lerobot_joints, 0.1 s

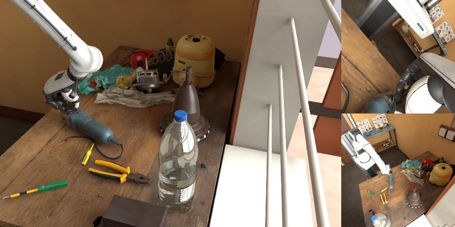R joints 4 38 103 -3 89 151, 484 55 826, 9 26 -96, -94 34 1, 0, tips 24 56 155, 26 77 157, 9 62 100, -14 57 89, -30 56 80. Torso joints 534. Base. Camera 711 -999 1511, 14 81 -56, 99 -15 3
{"j1.pos": 4.1, "j2.pos": 38.0, "j3.pos": 103.5, "j4.pos": -2.9, "j5.pos": 88.6, "j6.pos": 150.7, "grip.pos": 0, "thumb_x.pos": 24.3, "thumb_y.pos": 55.7, "thumb_z.pos": 154.7, "index_x.pos": 26.3, "index_y.pos": 77.4, "index_z.pos": 156.8, "middle_x.pos": 9.2, "middle_y.pos": 61.7, "middle_z.pos": 99.6, "ring_x.pos": -14.1, "ring_y.pos": 57.3, "ring_z.pos": 89.3, "little_x.pos": -30.0, "little_y.pos": 56.3, "little_z.pos": 80.4, "t1.pos": 534.4, "forward.pos": 0.0, "left.pos": 0.0, "turn_left.pos": 0.0}

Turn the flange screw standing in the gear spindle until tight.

{"j1.pos": 6.6, "j2.pos": 36.0, "j3.pos": 107.2, "j4.pos": 4.7, "j5.pos": 83.7, "j6.pos": 155.9, "grip.pos": 0, "thumb_x.pos": 25.3, "thumb_y.pos": 61.9, "thumb_z.pos": 152.0, "index_x.pos": 27.2, "index_y.pos": 71.6, "index_z.pos": 154.1, "middle_x.pos": 9.2, "middle_y.pos": 61.6, "middle_z.pos": 96.1, "ring_x.pos": -14.2, "ring_y.pos": 58.3, "ring_z.pos": 85.3, "little_x.pos": -29.1, "little_y.pos": 57.0, "little_z.pos": 77.3, "t1.pos": 534.3, "forward.pos": 0.1, "left.pos": 0.1, "turn_left.pos": 0.0}
